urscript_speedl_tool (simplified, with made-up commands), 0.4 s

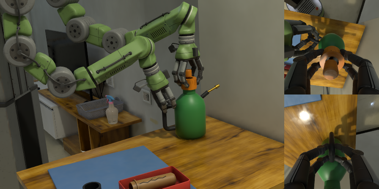R 64 448 1384, 32 94 10, -29 0 96, 10, tips 19 -12 146, 18 14 146, -18 14 145, -18 -13 146. L 150 364 1409, 0 100 0, 76 0 65, 39, tips 19 28 146, 18 -27 146, -18 -27 146, -18 28 146. Base. Camera 580, -2 27 96, 100 8 0

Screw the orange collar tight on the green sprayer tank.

right: speedl(in_tool([0.000, 0.000, 0.000, 0.00, 0.00, 0.00]), a=5)
right: rq_move(255)
right: set_thumb([0.000, 0.000, 0.000])
right: set_index([0.000, 0.000, 0.000])
right: set_middle([0.000, 0.000, 0.000])
right: set_ring([0.000, 0.000, 0.000])
left: speedl(in_tool([0.000, 0.000, 0.001, 0.02, -0.01, 1.99]), a=5)
left: rq_move(207)
left: set_thumb([0.000, 0.000, 0.000])
left: set_index([0.000, 0.000, 0.000])
left: set_middle([0.000, 0.000, 0.000])
left: set_ring([0.000, 0.000, 0.000])
set_base([0.000, 0.000, 0.000])
